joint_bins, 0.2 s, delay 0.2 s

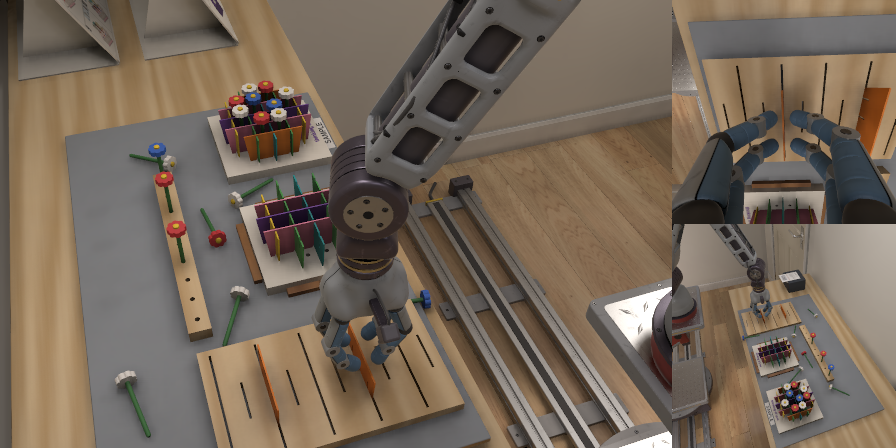R joints 21 25 127 0 28 -20, 667 -150 71, 0 0 -100, 100 -1 0, 13, tips 18 -14 146, 18 15 146, -18 15 146, -18 -15 146. Torso joints 438. Base. Camera 862 333 777, -23 -68 -70, -95 32 0

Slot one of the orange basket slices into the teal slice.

128 128 128 128 128 128 0 128 131 128 128 126 128 128 126 128 128 130 128 128 128 128 128
